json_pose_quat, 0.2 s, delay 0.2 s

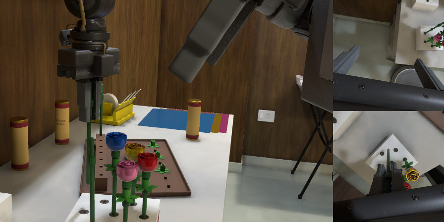R 598 -92 249, 0 0 -100, -73 -69 0, 12. L 509 312 408, 45 -22 -87, -45 -89 0, 110. Base. Camera 617 683 451, -20 -95 -24, -98 19 6
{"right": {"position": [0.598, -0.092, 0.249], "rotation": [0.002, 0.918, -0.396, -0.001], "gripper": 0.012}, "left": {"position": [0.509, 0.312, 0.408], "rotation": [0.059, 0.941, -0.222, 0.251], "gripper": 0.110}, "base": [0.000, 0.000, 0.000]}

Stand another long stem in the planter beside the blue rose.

{"right": {"position": [0.604, -0.043, 0.229], "rotation": [0.001, 0.918, -0.396, 0.000], "gripper": 0.000}, "left": {"position": [0.509, 0.312, 0.409]}}
